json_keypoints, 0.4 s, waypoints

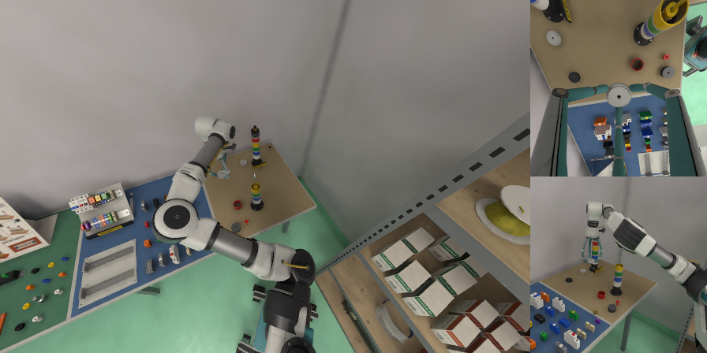R 492 -545 237, 1 0 -100, -3 100 0, 44, tips 0 -28 198, 25 15 199, -25 15 199. Base. Head -74 53. Camera 131 -79 949, 17 -58 -80, -96 -28 0
{"arm": {"points": [490.4, -544.9, 357.1, 492.4, -577.5, 237.2, 490.6, -513.1, 237.0], "thumb": [0.0, -28.3, 198.4], "index": [24.9, 14.5, 198.7], "middle": [-24.7, 14.9, 198.7]}, "base": [0.0, 0.0, 0.000], "head": [-1.288, 0.923]}

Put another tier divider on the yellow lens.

{"arm": {"points": [401.8, -530.1, 418.5, 402.7, -554.9, 298.5, 401.3, -505.2, 298.5], "thumb": [0.0, -19.3, 196.2], "index": [11.4, 7.1, 195.3], "middle": [-12.6, 7.5, 195.5]}, "base": [0.1, -0.1, 0.000]}
